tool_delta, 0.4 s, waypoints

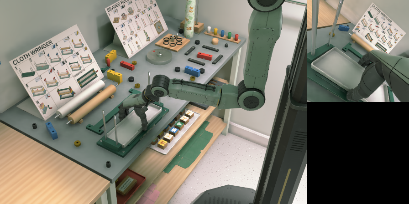R -88 1082 1240, 0 100 0, -84 0 55, 96, tips 20 -1 149, 27 114 150, 5 114 150, -16 114 145. Base. Camera 1119, 0 62 79, 100 0 0

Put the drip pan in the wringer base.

R500500494500499501503t500499500i500501500m500501500r500501500 B500500500
